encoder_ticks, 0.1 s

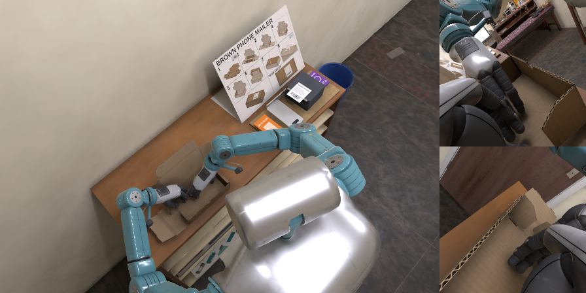R joints 48 29 -61 102 66 -63 -34, 419 -27 17, 10 2 -100, 2 100 2, 65, tips 15 6 124, 21 86 126, 4 86 125. L joints 43 20 -36 83 81 -88 -60, 439 75 32, -14 -14 -98, 13 98 -15, 14, tips 15 -32 125, 21 -61 126, 4 -62 126. Torso joints 333. Base. Camera -9 198 1223, 38 -29 -88, -69 -72 -6
2600,2376,1351,3211,2796,1328,1663,65,15,6,124,21,86,126,4,86,125,2537,2280,1637,2989,2965,1050,1363,14,15,-32,125,21,-61,126,4,-62,126,333,0,0,2048

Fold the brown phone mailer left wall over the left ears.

2584,2377,1349,3191,2803,1349,1636,62,16,9,124,21,84,126,4,85,126,2552,2272,1634,2960,2967,1045,1352,14,15,-32,125,21,-62,126,4,-61,126,332,0,0,2048
